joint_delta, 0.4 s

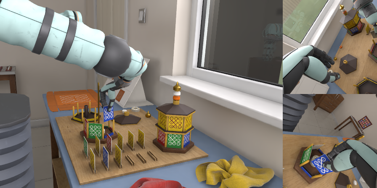R joints 74 19 -72 68 130 -77 -51, 437 73 133, 0 4 -100, -55 83 3, 0, tips 13 35 104, 18 45 105, 3 43 106. L joints 33 81 -23 123 92 -72 44, 450 289 272, 0 0 -100, -91 42 0, 23, tips 13 -21 105, 18 -57 106, 4 -57 105. Torso joints 275. Base. Camera 172 -770 415, 41 88 -25, 91 -42 3

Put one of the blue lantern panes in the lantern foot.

R486480511462516466440500t499511496i500494498m501495498 L500500500500500500500499t500500500i500500500m500500500 B500500500
